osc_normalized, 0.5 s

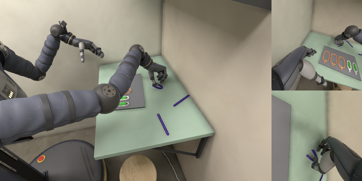R 702 -65 10, -4 -55 -84, 95 24 -21, 8, tips 17 30 106, 18 63 108, 6 43 70, -10 41 62, -22 40 56. L 457 231 143, 3 -69 -72, -99 -14 9, 96, tips 15 12 123, 21 -106 124, 4 -106 125, -13 -107 122, -28 -104 102. Base. Camera 324 -533 491, 34 69 -65, 86 -51 -10

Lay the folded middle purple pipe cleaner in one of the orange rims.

[0.003, 0.000, 0.016, 0.004, -0.005, 0.014, 0.57, -0.006, -0.031, 0.003, -0.006, 0.034, 0.001, 0.003, -0.001, 0.012, 0.001, 0.003, 0.017, 0.001, 0.001, 0.016, 0.000, 0.000, 0.000, 0.000, 0.000, 0.000, -1.00, 0.000, 0.000, 0.000, 0.000, 0.000, 0.000, 0.000, 0.000, 0.000, 0.000, 0.000, 0.000, 0.000, 0.000, 0.000, 0.000, 0.000, 0.000]
